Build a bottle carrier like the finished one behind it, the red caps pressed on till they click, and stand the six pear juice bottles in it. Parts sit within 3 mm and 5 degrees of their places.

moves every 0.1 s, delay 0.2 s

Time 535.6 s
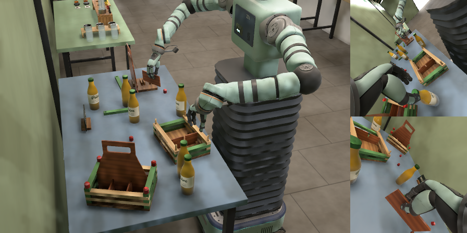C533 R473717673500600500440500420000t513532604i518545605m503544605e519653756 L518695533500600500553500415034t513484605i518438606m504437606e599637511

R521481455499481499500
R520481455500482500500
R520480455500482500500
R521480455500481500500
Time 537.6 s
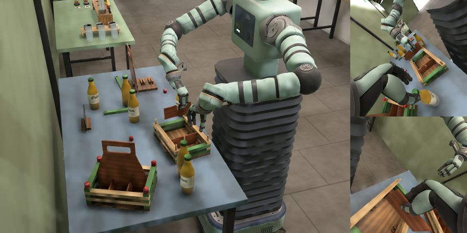C533 R505714595501600500546500411000t513532604i518545605m503544605e497663687 L518695533500600500553500415034t513484605i518438606m504437606e599637511

R501519502
R501509501
hold
hold
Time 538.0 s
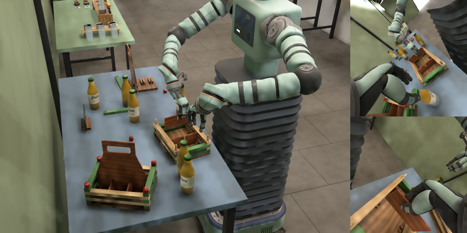C533 R506724595500600501546500411000t513532604i518545605m503544605e501669686 L518695533500600500553500415034t513484605i518438606m504437606e599637511

hold
hold
R500499502
R500498503
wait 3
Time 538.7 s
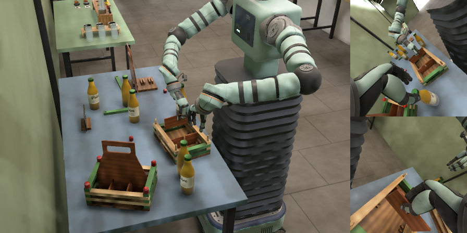C533 R506724595500600500546500411000t513532604i518545605m503544605e501670686 L518695533500600500553500415034t513484605i518438606m504437606e599637511

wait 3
R501500501498499501500
R501502501497498501500
R501502502497497501500
R501502502497498501500
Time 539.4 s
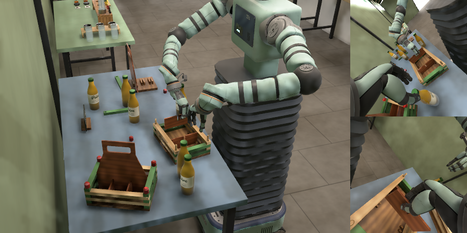C533 R506725595499600499547499412000t513532604i518545605m503544605e501670687 L518695533500600500553500415034t513484605i518438606m504437606e599637511

R501506502498499501500
R501508501
R501505501
hold
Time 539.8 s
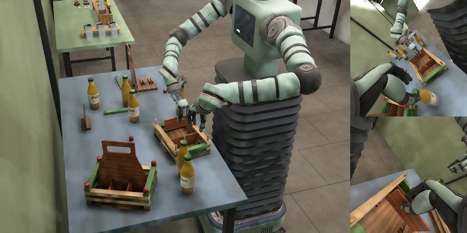C533 R506727595498600495549497413000t513532604i518545605m503544605e503672688 L518695533500600500553500415034t513484605i518438606m504437606e599637511

hold
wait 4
R500508501
R500517501
R501519501
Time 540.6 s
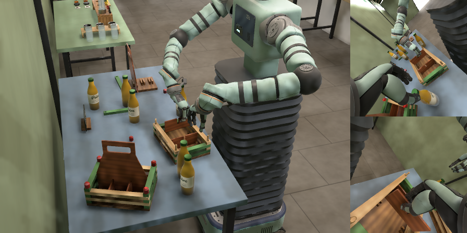C533 R506728595498600495549497413000t513532604i518545605m503544605e503673687 L518695533500600500553500415034t513484605i518438606m504437606e599637511

R501518501
R501515502
R501510501
R500504501
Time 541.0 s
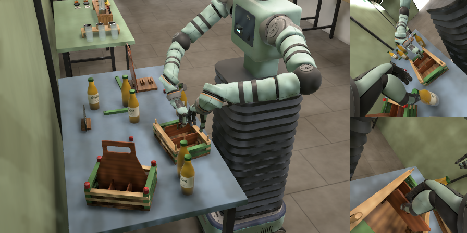C533 R506738595498600496549497413000t513532604i518545605m503544605e507678685 L518695533500600500553500415034t513484605i518438606m504437606e599637511

hold
hold
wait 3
R501502501
R501504501
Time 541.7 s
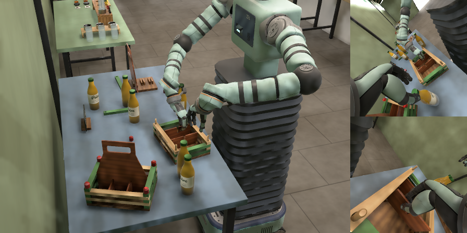C533 R505740595498600495549497413000t513532604i518545605m503544605e508678685 L518695533500600500553500415034t513484605i518438606m504437606e599637511

R501502501
hold
hold
hold
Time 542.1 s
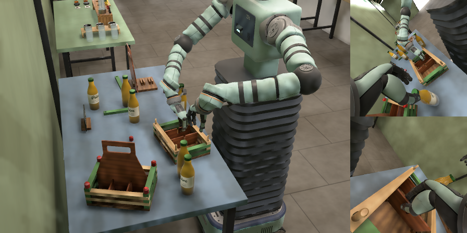C533 R505741595498600495549497413000t513532604i518545605m503544605e508679685 L518695533500600500553500415034t513484605i518438606m504437606e599637511

hold
R501500502
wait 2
R501499501t502510497i499494498m500496498
Rt501504499i500498499m500498499
Rt500499500i500501500m500501500
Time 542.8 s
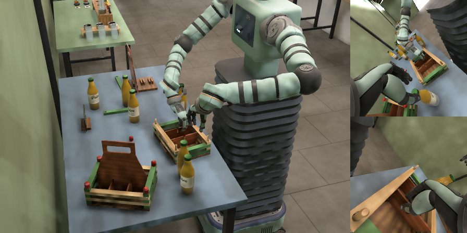C533 R506742595498600495549497413000t513532604i518545605m503544605e508679685 L518695533500600500553500415034t513484605i518438606m504437606e599637511

Rt500499500i500501500
Rt500498500i500502500m500502500
Rt500498500i500503500m500503500
R500498501t500494500i500506500m500507500
Rt500494500i500507500m500509500
Rt500496500i500506500m500507500
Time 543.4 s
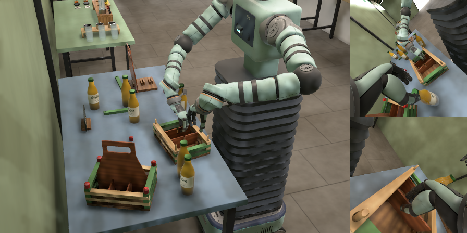C533 R506742595498600496549497413005t513529604i518547605m503547605e508679685 L518695533500600500553500415034t513484605i518438606m504437606e599637511

Rt500498500
hold
R501493501t500495500i500505500m500504500
R501484502t500493500i499507500m500507500
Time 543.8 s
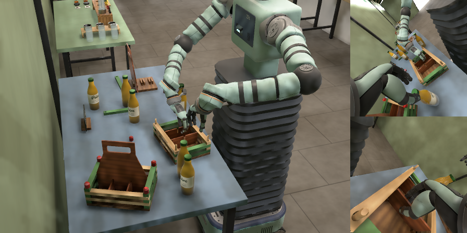C533 R505742595498600495549497413018t513524604i518554605m503555605e508679685 L518695533500600500553500415034t513484605i518438606m504437606e599637511

R500478504500502500500m500506500
R497474508500505500500
R492472517500509500500i500501500
R487472528500513499500
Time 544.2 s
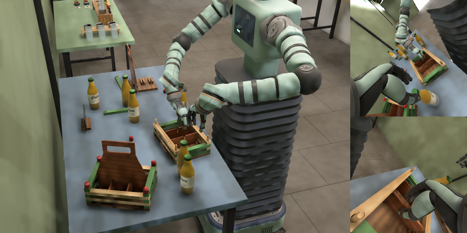C533 R505736596498600496548497412030t513519604i518561605m503561605e506677687 L518695533500600500553500415034t513484605i518438606m504437606e599637511

R483474536501515499500
R480476540501516499500
R478477542501517499500
R478478543501518500500
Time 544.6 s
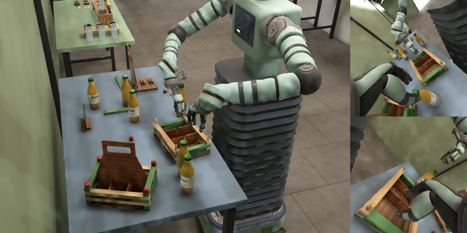C533 R500725606497600497531498405032t513517604i518562605m503562605e501671701 L518695533500600500553500415034t513484605i518438606m504437606e599637511

R478479544501518500500
R478480544501517499500
R478481544501517499500e508486539
R478482544501517499500
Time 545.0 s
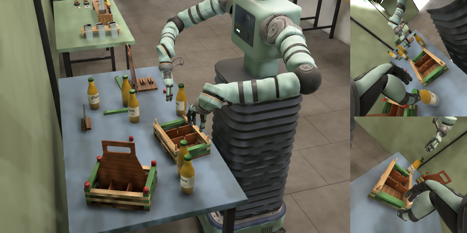C533 R490715625497600498505499400032t513517604i518562605m503562605e500664721 L518695533500600500553500415034t513484605i518438606m504437606e599637511

R477482545501517500500
R477482545500517500500
R478483545500517499500
R478483544501517499500
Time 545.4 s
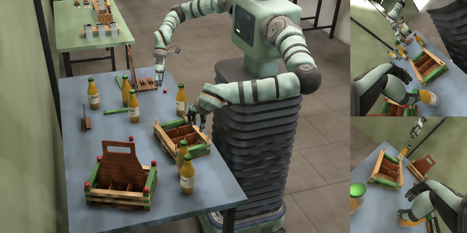C533 R480707644498600500479500402032t513517604i518562605m503562605e504657737 L518695533500600500553500415034t513484605i518438606m504437606e599637511

R477483544501517500500
R477483545501517499500
R477483545501518499500
R477483544501518500500
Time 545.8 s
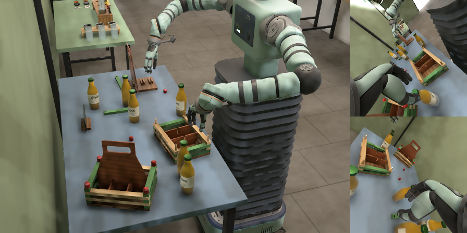C533 R469700664499600501454500411032t513517604i518562605m503562605e510647751 L518695533500600500553500415034t513484605i518438606m504437606e599637511

R477485545500517500500
R477485545500517499500
R477486545501517499500
R477486545501517500500
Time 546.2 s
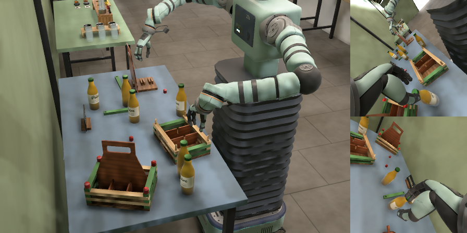C533 R459693683500600501432501427032t513517604i518562605m503562605e517637759 L518695533500600500553500415034t513484605i518438606m504437606e599637511

R478488544500517500500
R479491541500516499500
R482494537500514499500
R484497532501512500500
